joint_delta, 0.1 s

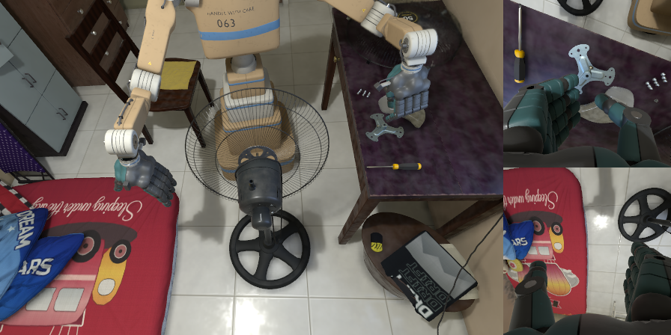R joints 51 30 60 17 -107 -82, 664 -428 807, 4 -17 -99, 20 97 -15, 156, tips 0 -96 181, 43 93 184, 14 93 184, -14 93 184, -43 93 184. L joints 27 58 91 -126 112 -162, 510 530 856, 4 9 -100, -98 -18 -6, 29, tips 0 29 180, 43 -26 184, 14 -26 184, -14 -26 184, -43 -26 184. Torso joints 417. Camera 1178 -23 1695, -52 -1 -86, 12 99 -9

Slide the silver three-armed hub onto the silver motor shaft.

R500500499500501500500 L503491493495501496501t500500500i500499500m500499500r500499500l500499500
